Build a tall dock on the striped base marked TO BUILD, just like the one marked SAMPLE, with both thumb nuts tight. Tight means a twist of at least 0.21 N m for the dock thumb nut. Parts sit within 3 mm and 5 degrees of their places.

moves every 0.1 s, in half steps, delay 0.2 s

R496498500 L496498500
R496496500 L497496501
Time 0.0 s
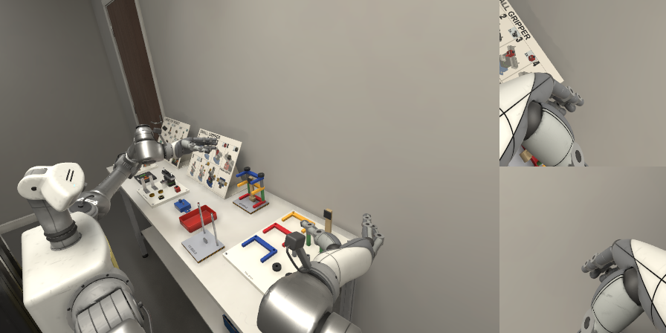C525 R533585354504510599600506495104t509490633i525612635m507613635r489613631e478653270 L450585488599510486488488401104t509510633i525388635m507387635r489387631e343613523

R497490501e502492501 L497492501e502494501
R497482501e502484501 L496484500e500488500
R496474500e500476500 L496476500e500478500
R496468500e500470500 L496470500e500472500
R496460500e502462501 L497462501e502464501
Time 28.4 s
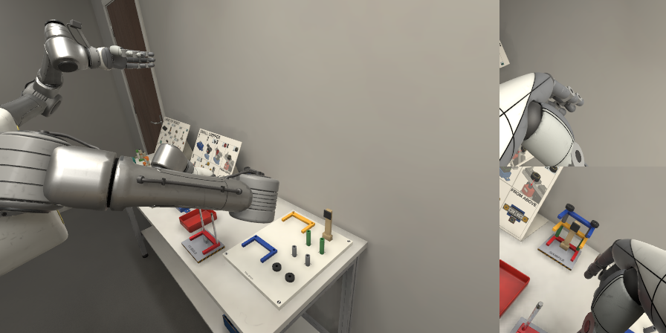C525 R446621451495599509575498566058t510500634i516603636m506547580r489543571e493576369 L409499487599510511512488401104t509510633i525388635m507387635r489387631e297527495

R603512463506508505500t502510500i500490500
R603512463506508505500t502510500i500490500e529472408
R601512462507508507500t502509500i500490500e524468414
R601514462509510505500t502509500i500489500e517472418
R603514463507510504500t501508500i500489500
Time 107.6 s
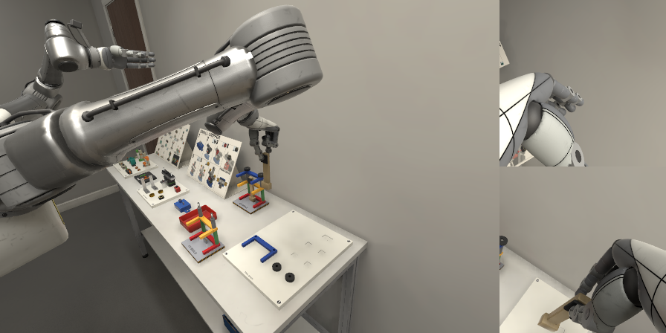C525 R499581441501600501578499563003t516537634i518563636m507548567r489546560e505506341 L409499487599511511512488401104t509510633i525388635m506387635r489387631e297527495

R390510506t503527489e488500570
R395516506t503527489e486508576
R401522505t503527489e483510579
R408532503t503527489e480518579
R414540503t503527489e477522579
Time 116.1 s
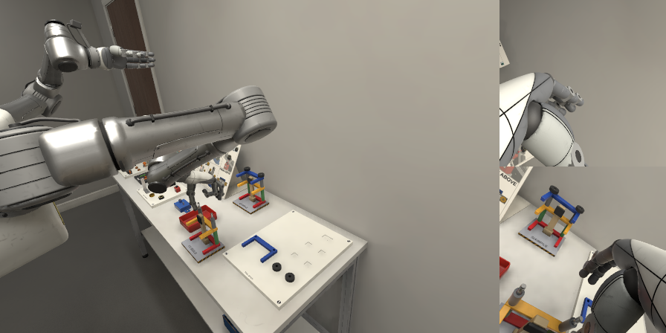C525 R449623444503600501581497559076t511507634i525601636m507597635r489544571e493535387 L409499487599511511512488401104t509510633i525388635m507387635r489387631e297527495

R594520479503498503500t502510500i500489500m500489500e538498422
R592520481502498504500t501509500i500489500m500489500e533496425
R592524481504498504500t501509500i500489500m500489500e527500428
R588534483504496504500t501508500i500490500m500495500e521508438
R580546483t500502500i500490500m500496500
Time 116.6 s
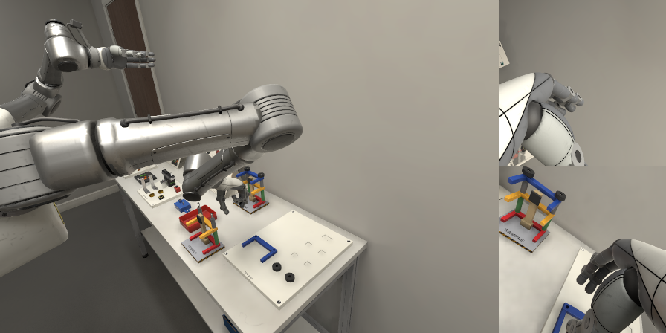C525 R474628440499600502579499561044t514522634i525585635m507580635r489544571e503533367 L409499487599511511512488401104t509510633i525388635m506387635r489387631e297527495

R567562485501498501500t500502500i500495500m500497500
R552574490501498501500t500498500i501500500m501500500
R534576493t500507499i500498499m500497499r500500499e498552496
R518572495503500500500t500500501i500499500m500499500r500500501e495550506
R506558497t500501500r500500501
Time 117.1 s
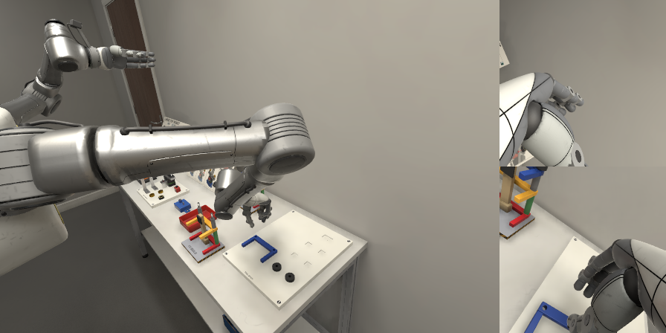C525 R492644437497600503577501563032t515526634i526575635m507574635r489544571e507539355 L409499487599511511512488401104t509510633i525388635m507387635r489387631e296527495

R500542497t501511497i499494499m500494498r500500498
R496522499t500501500i500499500m500500501r500500499
R497508500m500501501
Rr500500501
Rm500501500r500500501
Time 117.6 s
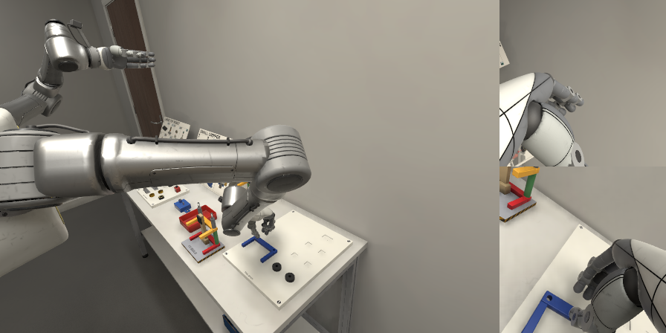C525 R494656436497600504577500563022t516533633i525571635m507571635r489544570e505549356 L409499487599511511512488401104t509510633i525388635m507387635r489387631e297527495

Rt500499500
Rt500499500
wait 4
R497498500
hold
hold
hold
R497506497
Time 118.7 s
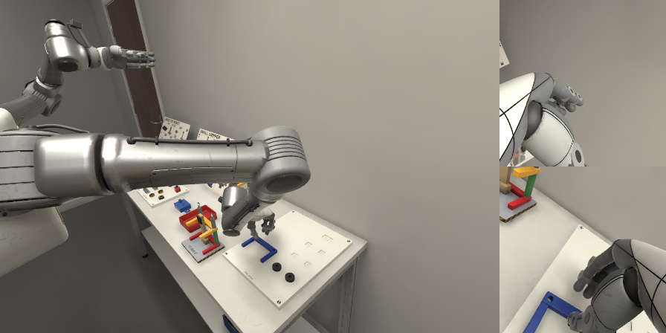C525 R494656437497600504578500563028t515529634i525573635m507572635r489544571e505550356 L409499487599511511512488401104t509510633i525388635m506387635r489387631e297527495

R497514497
R499524499
R499530499
R499530499e493522510
R500522497e495514509
R500512497
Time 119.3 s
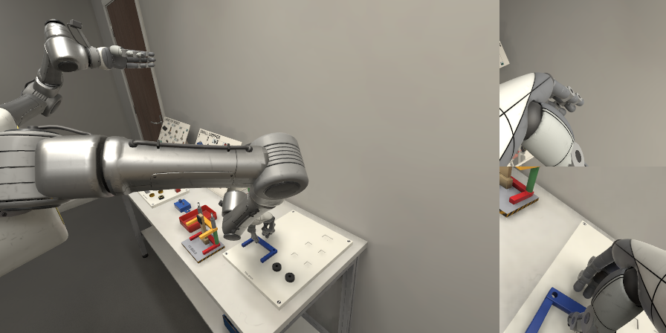C525 R493661437497600504577500563028t515529634i525573635m507573635r489544571e504554357 L409499487599511511512488401104t509510633i525388635m507387635r489387631e297527495

R497504497
hold
R499500499
hold
hold
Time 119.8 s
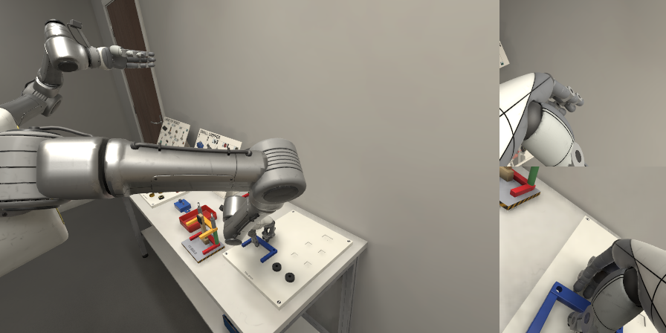C525 R493664436497600504577500563028t515529634i525573635m507572635r489544571e504556358 L409499487599511511512488401104t509510633i525388635m507387635r489387631e297527495

Rt500502500i500499500m500499500
Rt501505500i500496500m500496500
hold
Rt501505500i500496500m500496500
Rt501504500i500496500m500496500
Rt501504500i500496500m500496500
Rt501505500i500495500m500495500
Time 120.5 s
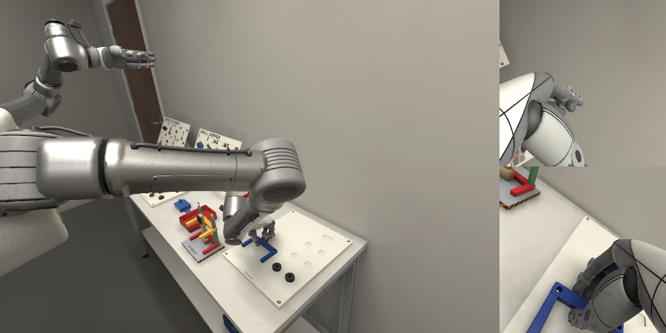C525 R493664437497600504578500563018t516534634i525568635m507568635r489544571e504556358 L409499487599511511512488401104t509510633i525388635m507387635r489387631e297527495

Rt500502500i500499500m500499500
Rt502516495i499494498m500494497r500500498
R499498499t503530488i498487495m499488494r500500497
R499486499t505539481i497482492m499482491r500500497
R499470499t504537482r500500497
R497448497t505537482i497480492m498481491r500500497
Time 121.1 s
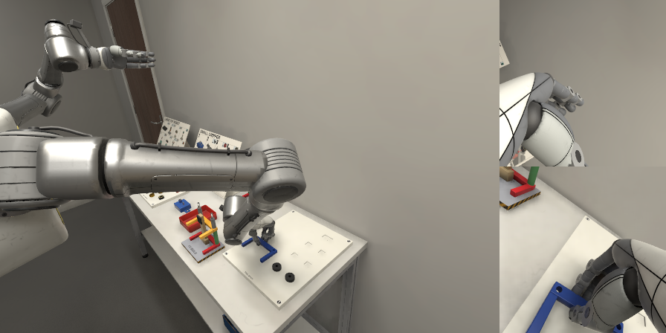C525 R493664437497600504578500563012t516537634i526565635m507565635r489544569e504556358 L409499487599511511512488401104t509510633i525388635m506387635r489387631e297527495

R496428499t504537482r500500497e510446498
R490414502t504537482m499481490r500500497e510434498
R482404505t504537481r500501497e506434503
R468404509t504538481i495481492r500501497e503434506
R458408511t505538481e501440514
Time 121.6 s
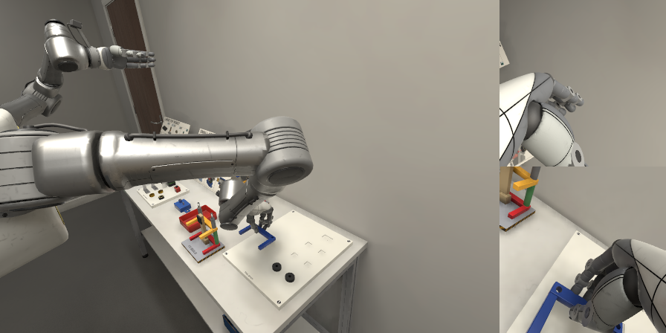C525 R492647437497600504578499563012t516537634i527564635m507565635r489544564e506545356 L409499487599511511512488401104t509510633i525388635m507387635r489387631e297527495

R443416516t505538481r500501498e493452526
R433424521t505538481e491456537
R420440523t505537481r500501499e483468555
R412454526t505537481r500501499
R405468528t505537481
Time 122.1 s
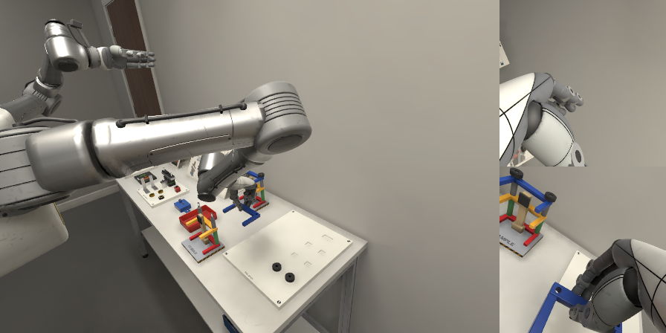C525 R479626441497600504578499563012t516537634i525564635m510565635r489545561e506531359 L409499487599511511512488401104t509510633i525388635m507387635r489387631e297527495

R402478528t505537482e467500581
R402488528t505537482m496481490e461506586
R402496528t505537482e455516586
R411506525t505537482e457520577
R426514519t505537482e458524565
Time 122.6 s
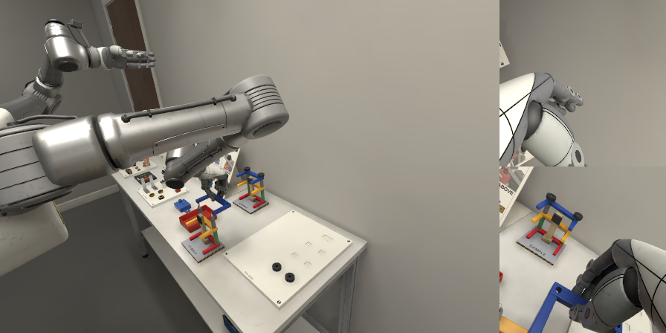C525 R454620448497600504578500563012t516537634i525565635m508565635r489546560e498529378 L409499487599511511512488401104t509510633i525388635m506387635r489387631e297527495

R455526511t505537482m498481491
R482530502t505537482
R497522497t505537482
R501510496t505538482m500482491
Rt505538482
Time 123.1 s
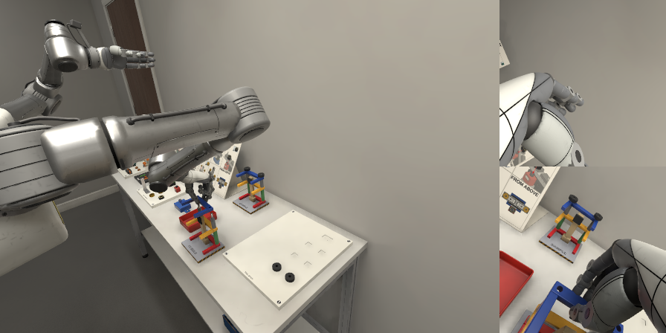C525 R441625452498600503578500563012t516537634i524565635m505564635r489546560e490536392 L409499487599510511512488401104t509510633i525388635m506387635r489387631e297527495

Rt505537482
Rt504537482
R500498497500502500500t504537482
Rt504538482
Rt504537482
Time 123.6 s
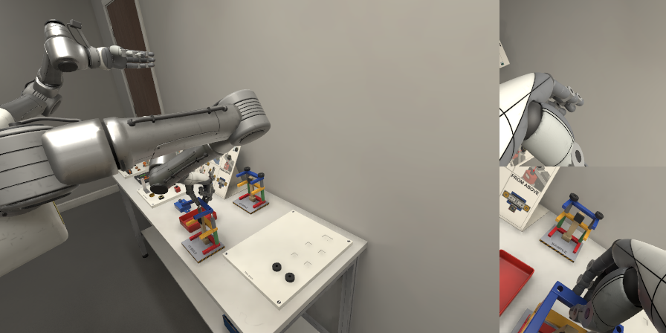C525 R441626452497600504578500563012t516537634i524565635m504564635r489546560e490537392 L409499487599510511512488401104t509510633i525388635m507387635r489387631e297527495

Rt504537482
Rt503537482
Rt503537482
R501498496t503537482
Rt503537482
Rt503537482
Rt503537482
Rt502537482
R500500497501496499500t502537482
R498500496503490497500t502537482
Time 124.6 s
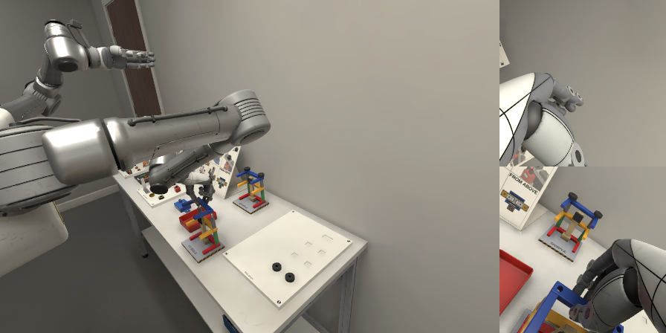C525 R441626452497600504578500562012t516537634i524565635m504564635r489546560e490537391 L409499487599511511512488401104t509510633i525388635m507387635r489387631e297527495

R498502496501490499500t502537482
R500504497t502537482
R500506497t501537482
R500506497t501537482
R500506497t501537482
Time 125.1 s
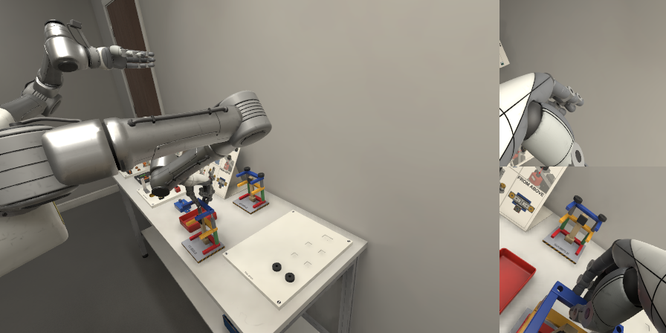C525 R441627452498600504575498567012t516537634i524565635m504564635r489546560e490538391 L409499487599511511512488401104t509510633i525388635m506387635r489387631e297527495

R500508497t501537482
R500508497t501537482
R500508497t500537482e497504503
R500508497t500537482e495504506
R500508497501500499500t500537482e496506504
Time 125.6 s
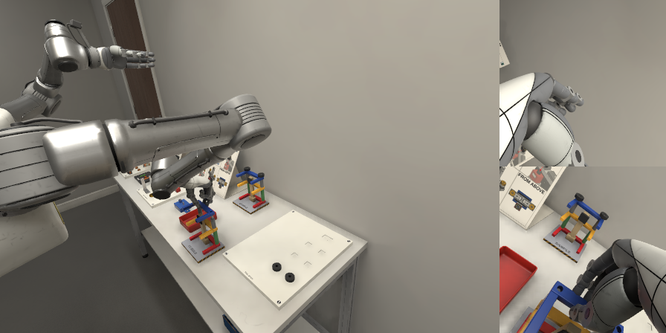C525 R441629452498600504575498567012t516537634i524565635m504564635r489546560e490540391 L409499487599511511512488401104t509510633i525388635m506387635r489387631e297527495

R500506497t500537482
R503502497t500537482
Rt499537482
R500498494t499537482
Rt499537482
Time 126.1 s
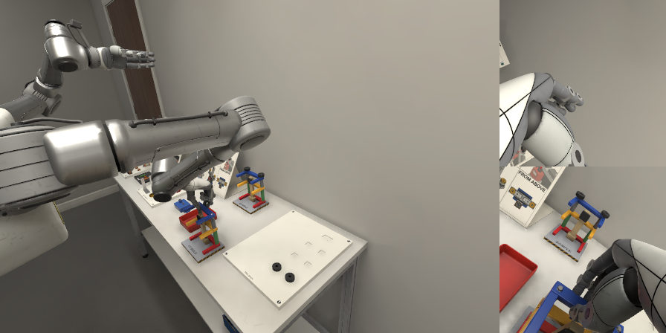C525 R441631452499600505574498567012t516537634i524565635m504564635r489546560e489541392 L409499487599511511512488401104t509510633i525388635m507387635r489387631e297527495

R501498499t499537482
Rt499537482
R497498497t498537482
Rt498537482
R500498500t498537482
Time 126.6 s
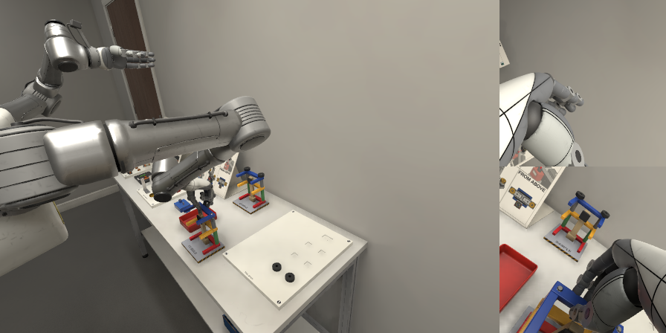C525 R441631452499600505575498567012t516537634i524565635m504564635r489546560e490541391 L409499487599511511512488401104t509510633i525388635m507387635r489387631e297527495

R503500500t498537482
R501504496t498537482
R500508494t498537482
R498508496t497537482
R500506497t497537482
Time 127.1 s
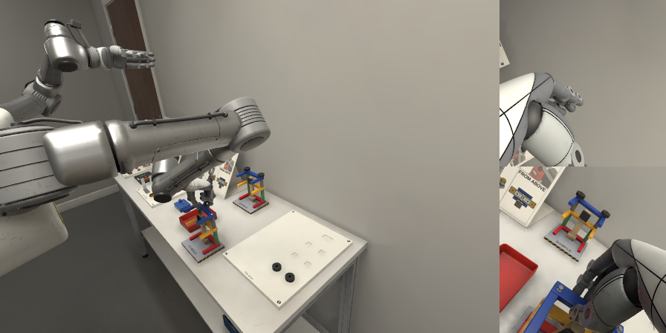C525 R441632452499600505574498567012t516537634i524565635m504564635r489546560e489541391 L409499487599510511512488401104t509510633i525388635m507387635r489387631e297527495

R500504497t497537482
R500502497t497537482
Rt497537482
Rt496537482
Rt496537482
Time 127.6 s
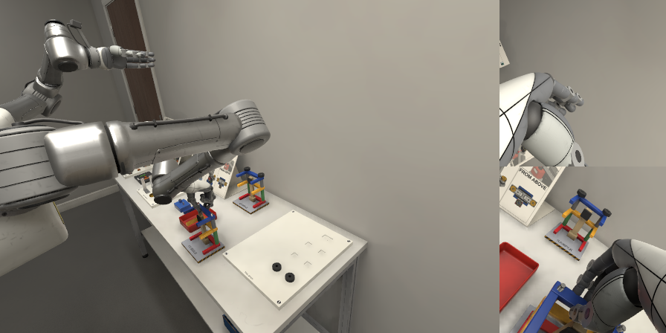C525 R441633452499600505574498567012t516537634i524565635m504564635r489546560e489543392 L409499487599510511512488401104t509510633i525388635m507387635r489387631e297527495

Rt496537482
R501502496t497519493i499490497m501491496
Rt500501500i500499500m500499500
Rt500499500i500501500m500501500
hold
Rt500499499i500500499m500500499
R498500496t500499500i500501500m500500499
R498492496t499495500i500504500m499504500r500500501
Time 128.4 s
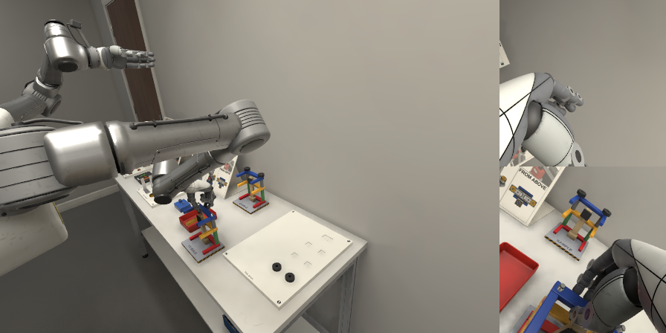C525 R441633452499600505575498567015t516535634i524567636m504566635r489546560e489543391 L409499487599510511512488401104t509510633i525388635m507387635r489387631e297527495

R500478497t498490500i500509500m500510500r500498505
R504458496t498488500i501511500m502513500r500499506e506464497
R508436491500498500500t499493500i501507500m502508500r500499506e511444491
R526442475i501502500m502502500r500499506
R556474453499494499500
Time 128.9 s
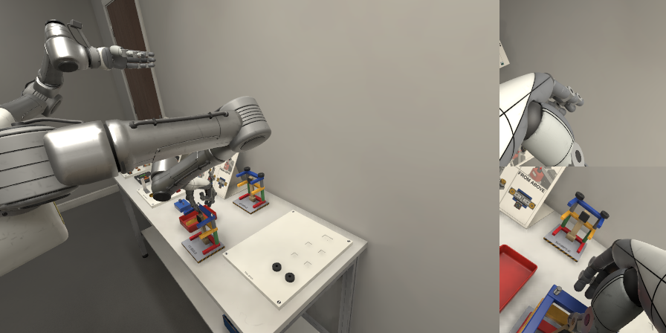C525 R441629452499600505575498567034t515526634i525576635m505576635r489545564e490539391 L409499487599511511512488401104t509510633i525388635m507387635r489387631e297527495

R579504436497492500500r500499503e549484412
R585516429497492500500e551490401
R585518429499492501500t500501500e541494397
R583520432500492500500e537494396
R581520431499492499500e531490396
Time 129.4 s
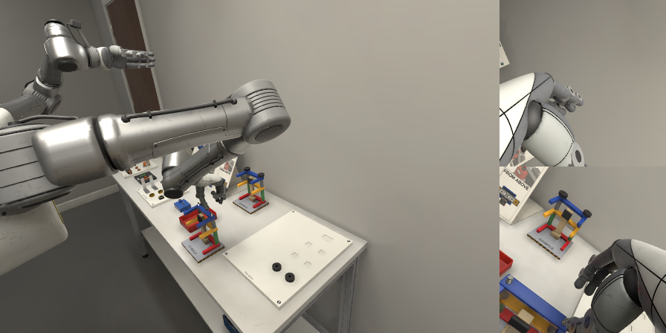C525 R456624440499600503571498571039t514523634i526578635m507578635r489543571e500531373 L409499487599510511512488401104t509510633i525388635m507387635r489387631e297527495

R581520431499494499500e524490398
R583520432497494500500
R583520432499492499500
R581520431500492500500e505488405
R583518432500492500500
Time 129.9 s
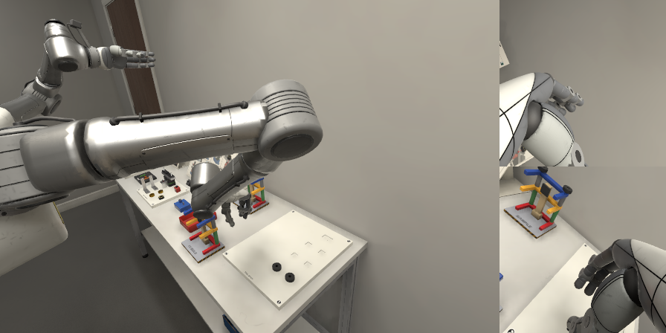C525 R478629423499600502566499575038t514524634i526578635m507578635r489543571e508529346 L409499487599510511512488401104t509510633i525388635m506387635r489387631e296527495

R581518433499492499500
R580518432499492499500
R577526435500494500500e491500441
R573540440500494500500
R560558452499494499500
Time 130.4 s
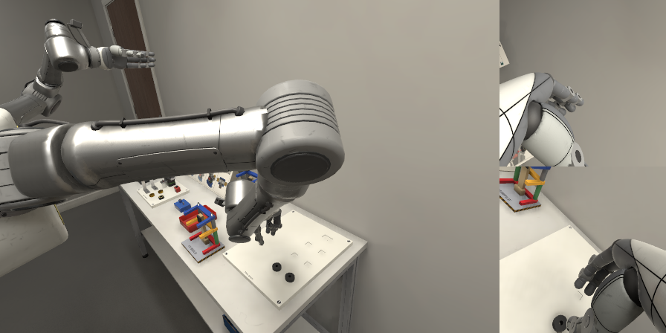C525 R500635405500600501560500580038t514524634i526578635m507578635r489543571e508527321 L409499487599511511512488401104t509510633i525388635m507387635r489387631e297527495

R541572464
R522570479500498500500
R508558491
R499536499
R497514500
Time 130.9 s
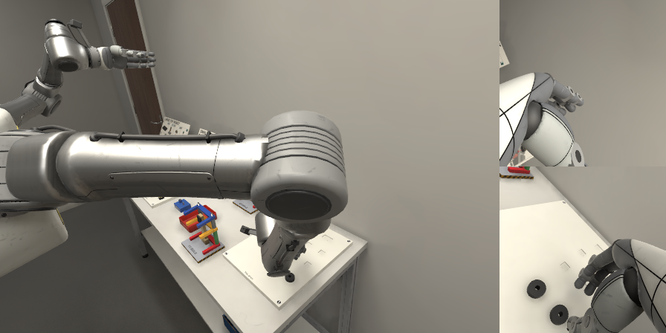C525 R514651394500600499556500583038t514524634i526578635m507578635r489543571e507535314 L409499487599511511512488401104t509510633i525388635m506387635r489387631e297527495

R497502500
hold
hold
hold
hold
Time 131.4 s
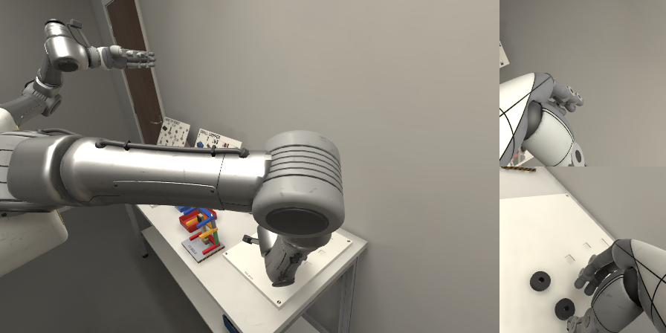C525 R514656394500600500556500583038t514524634i526578635m507578635r489543571e507540315 L409499486599511511512488401104t509510633i525388635m507387635r489387631e297527495

hold
R496498502e502496510
hold
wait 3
R496504499
R496514499
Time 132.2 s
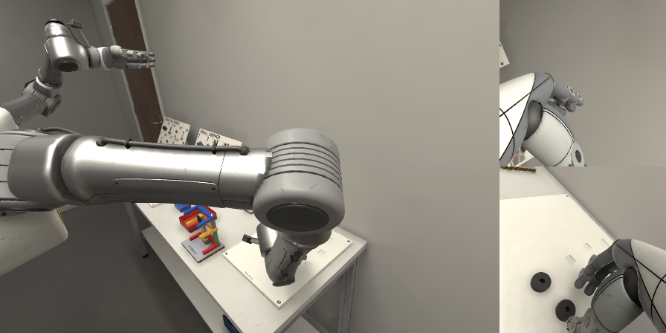C525 R514656394500600500556500583038t514524634i526578635m507578635r489543571e508539316 L409499487599511511512488401104t509510633i525388635m507387635r489387631e297527495

R499524499
R499530499
R497528500
R496522499
R497512500
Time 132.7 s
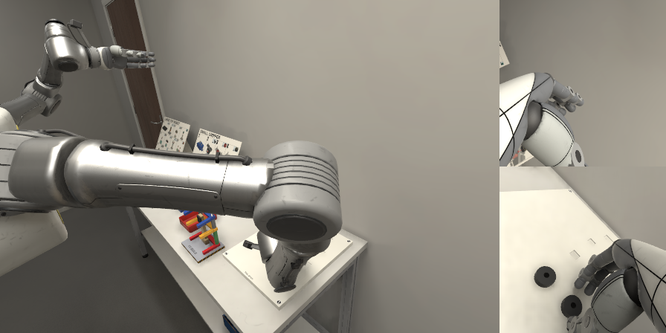C525 R514662394500600500556500583038t514524634i526578635m507578635r489543571e508543317 L409499487599511511512488401104t509510633i525388635m507387635r489387631e297527495

R499504499
hold
hold
hold
R497498500500502500500t500503500i500496500m500497500
Rt501504500i500495500m500496500
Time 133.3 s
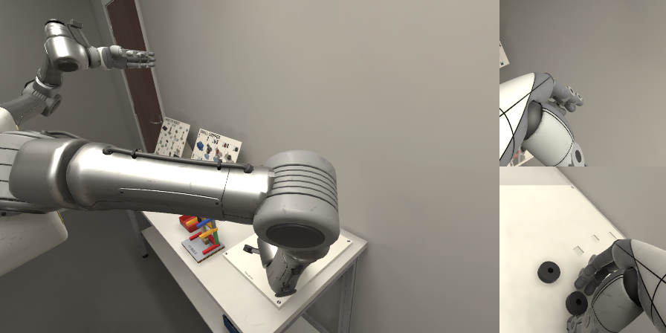C525 R514664394500600500556500583038t514524634i526578635m507578635r489543571e507547317 L409499486599511511512488401104t509510633i525388635m507387635r489387631e297527495

Ri500495500m500496500
R497498497t501503500i500495500m500496500
Rt500503500i500495500m500496500
Rt500503500i500495500m500496500
Rt501503500i500497500m500496500
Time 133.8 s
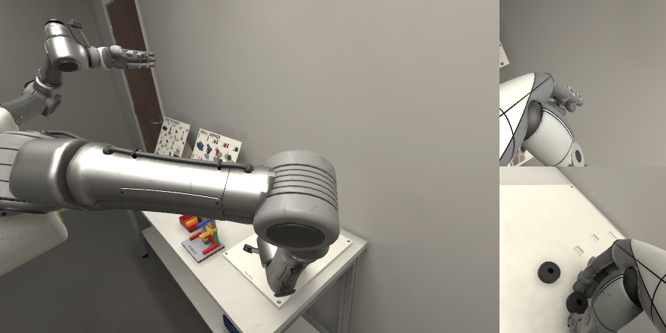C525 R514664394500600500557500582027t515528634i526571636m507572635r489543571e507547318 L409499487599511511512488401104t509510633i525388635m507387635r489387631e297527495

Rt500499500i500500499m500496500
Rm500496500
Rt500505499i499496499m500499499
Rt501511498i499493499m500497498r500501498
Rt501510498r500500497
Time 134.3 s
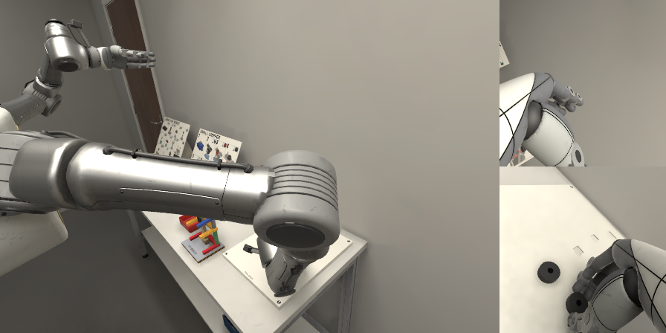C525 R514664394500600500557500582025t515528634i526570635m507568635r489543571e507547317 L409499487599511511512488401104t509510633i525388635m507387635r489387631e297527495

Rt501511497i499493498m500496498r500500497
Rt501511497i499492498m500495498r500500497
Rt501511497r500500497
Rt500511497r500500497
Rt500512497r500501497
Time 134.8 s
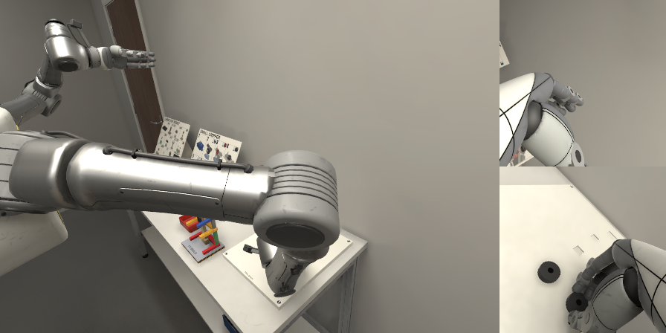C525 R514664394500600500557500582021t515531634i526569635m507568634r489544567e507547317 L409499487599511511512488401104t509510633i525388635m507387635r489387631e297527495

Rt501512497i498492498r500501497
Rt501513497i498491498r500501497
Rt501513497
Rt501513496i499491497r500501498
R497498497t501514496
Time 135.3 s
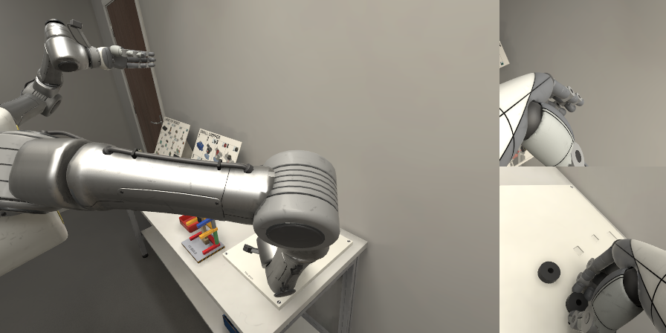C525 R514664394500600500557500582021t515531634i526569636m507568634r489545562e507547317 L409499487599511511512488401104t509510633i525388635m507387635r489387631e297527495

R497488497t501514496m500495498r499501499
R499474499t500514496i498490497e503480506
R497452500500498500500t500514496m500494498e504460504
R494428503500494500500t501515496
R488410508500488500500t501516496
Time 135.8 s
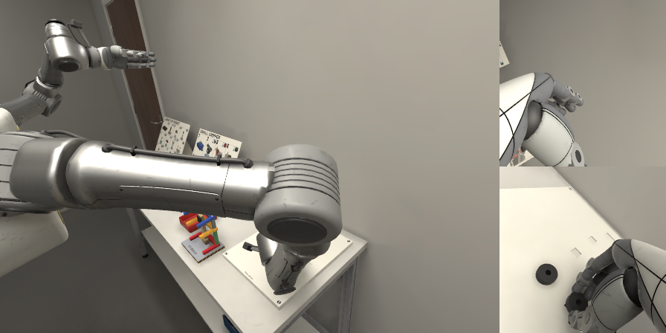C525 R514661394500600500557500582021t515531634i526569636m507568634r488546560e507544317 L409499486599511511512488401104t509510633i525388635m507387635r489387631e297527495

R479400514500478500500t501516496
R474408520500470500500t501515496i498489497
R470424524499464501500t501515496
R469442526499462501500t501516496
R469454526500462500500t501516496
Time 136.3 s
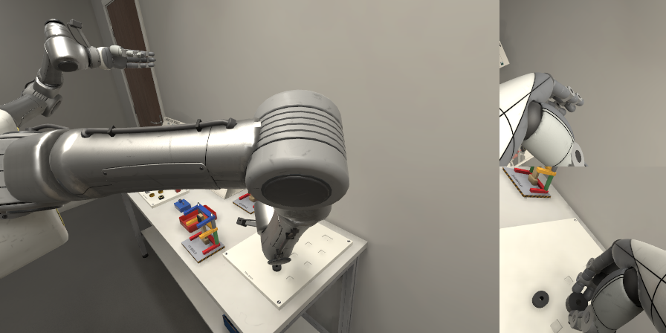C525 R510638397501600500541500591021t515531634i526568636m507567634r488546560e507528312 L409499486599511511512488401104t509510633i525388635m507387635r489387631e297528495

R467464524500462500500t501516496
R467472524499462501500t501516496
R467476524499460501500t501516496
R467480524500462500500t501516495
R467484524500462500500t501516495
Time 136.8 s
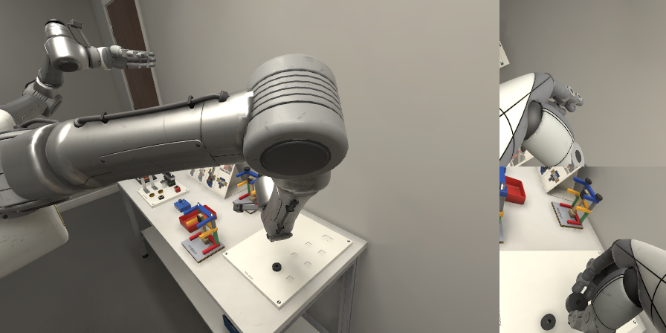C525 R502628404500600499507500600021t515531634i526568636m507567634r488546560e506519314 L409499487599511511512488401104t509510633i525388635m506387635r489387631e297528495

R467486524500462500500t500516496m499495499
R467486524501462501500t500516496
R467490524500462503500t500516495
R467492524499462501500t500516495e508508536
R467494524500462500500t500516495e506510541
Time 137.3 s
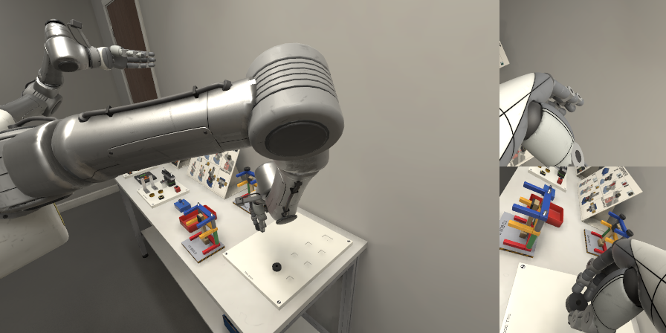C525 R493625411500600500472500596021t515531634i526568636m506567635r488546560e507517322 L409499487599511511512488401104t509510633i525388635m507387635r489387631e297528495

R469496523500462500500t500516495e505510542
R467496524499462501500t500516495
R467494524500462500500t500515496
R467496524500462500500t500515496
R467496524500462500500t500515496
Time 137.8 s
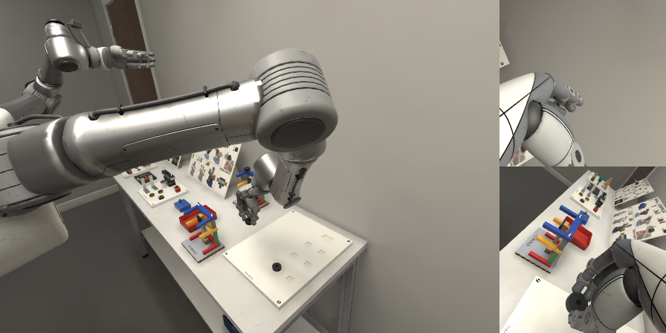C525 R485624417500600500440500580021t515531634i526568636m506567635r488546560e508519332 L409499487599511511512488401104t509510633i525388635m507387635r489387631e297527495

R467496524500462500500t500516495
R467496524499462501500t500516495
R467496524499462501500t500515496
R467496524500462500500t500515496
R467496524500462500500t499515496m500496498
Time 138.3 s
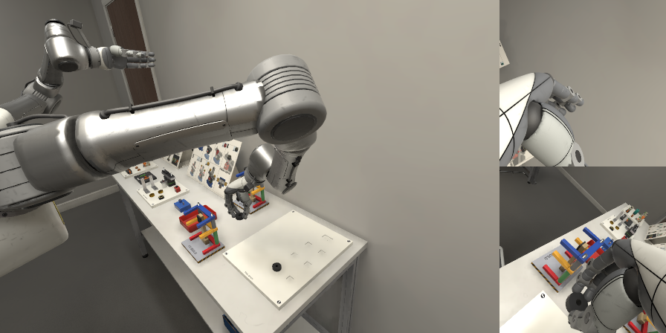C525 R477623424500600500416500554021t515531634i526568636m506567635r488546560e508520344 L409499487599511511512488401104t509510633i525388635m506387635r489387631e297527495

R467496524500462500500t499515496
R469496523500462500500t499515496
R469496523500462500500t499515495
R467496524500462500500t499515496i498489496
R467496524500462500500t499515496
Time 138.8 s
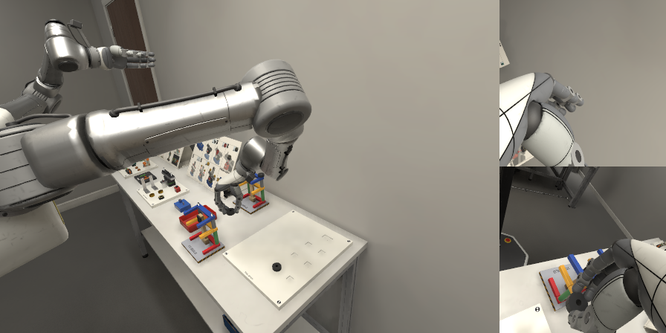C525 R469623431500600500402500522021t515531634i526568636m506567635r488546560e505522359 L409499487599511511512488401104t509510633i525388635m507387635r489387631e297527495

R469496523500462500500t499515496
R469496523500464500500t499516496
R466496523499464499500t499516496
R466498523499462499500t499516496
R469496523500460500500t499516495
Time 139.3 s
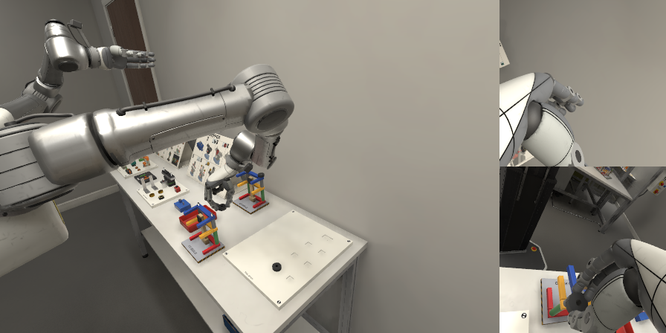C525 R461622437500600500401500487021t515530634i526568635m506567635r488546560e500524374 L409499487599511511512488401104t509510633i525388635m507387635r489387631e297527495

R469496523500462500500t499516495m500497499
R469496523500462500500t499516495
R469498523500462500500t499516496e457508563
R469496523500462500500t498515496m500496499
R469496523501462499500t498515496
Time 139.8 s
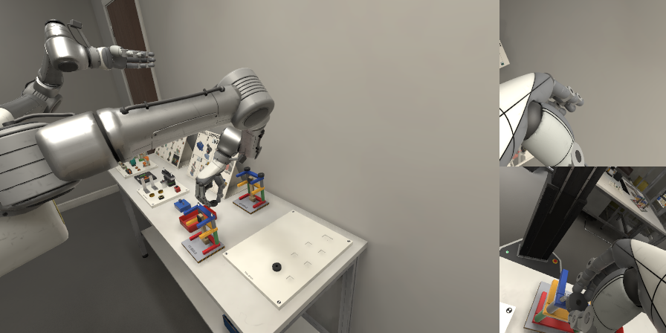C525 R452622444500600500412499453021t515531634i526568635m506567635r488546560e492526389 L409499487599511511512488401104t509510633i525388635m507387635r489387631e297527495

R469496523501462499500t498516496
R469498523500462500500t498516496
R469498523500462500500t498516496
R470496521500462497500t498516496
R470496521500462497500t498516495
